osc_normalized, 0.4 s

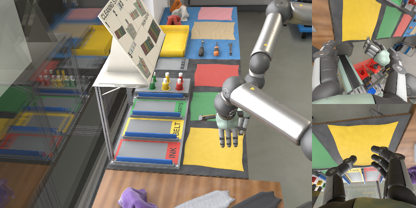R 525 83 129, 25 5 -97, -17 99 1, 36, tips 0 -28 145, 23 26 146, 0 26 147, -23 26 147. L 536 226 251, 4 -57 -82, 24 -79 56, 126, tips 0 76 145, 23 -74 147, 0 -74 147, -23 -74 147. Base. Camera 396 1267 1097, 30 -76 -58, -94 -33 -7

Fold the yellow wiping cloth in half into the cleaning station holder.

[0.000, 0.000, 0.000, 0.000, 0.000, 0.000, 0.43, 0.000, 0.000, 0.000, 0.000, 0.000, 0.000, 0.000, 0.000, 0.000, 0.000, 0.000, 0.000, 0.194, -0.153, 0.020, 0.307, -0.056, -0.082, -1.00, 0.000, 0.000, 0.000, 0.000, 0.000, 0.000, 0.000, 0.000, 0.000, 0.000, 0.000, 0.000, 0.000, 0.000, 0.000]
